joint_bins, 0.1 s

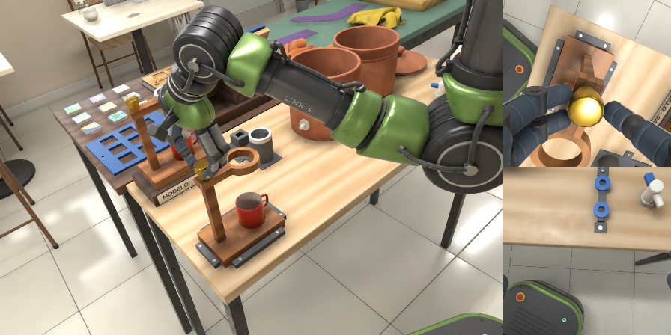R joints 14 -14 117 50 -109 50, 424 -175 172, 43 25 -87, 50 -87 0, 126, tips 0 -75 146, 12 74 147, -12 74 147. L joints 57 -6 124 12 -79 164, 311 533 222, 0 1 -100, 78 63 0, 24, tips 0 22 144, 12 -20 146, -12 -20 146. Torso joints 755. Camera -232 554 628, 77 -15 -63, -29 -95 -12

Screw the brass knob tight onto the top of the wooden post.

128 128 128 128 128 128 255 128 128 128 128 128 128 128 128 128 128 128 129 128 128 128 47 128 128 128 128 128 128 128 128 128 128
